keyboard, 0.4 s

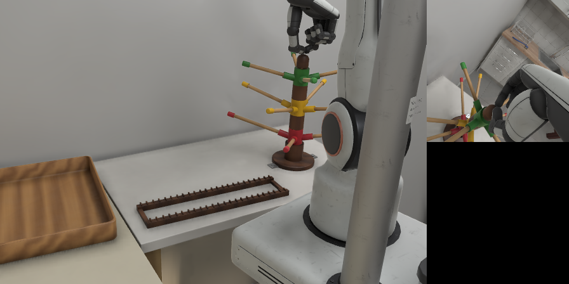R 256 291 1272, 0 100 0, 84 0 54, 0, tips 24 55 155, 27 78 157, 9 62 105, -14 57 94, -30 56 85. Base. Camera 617, 1 40 92, 100 -2 0

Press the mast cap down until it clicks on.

> a2 f14 s7 thumb 1 8 -4 index 1 -8 -4 middle 0 0 -2 ring 0 0 -2 little 0 1 -1
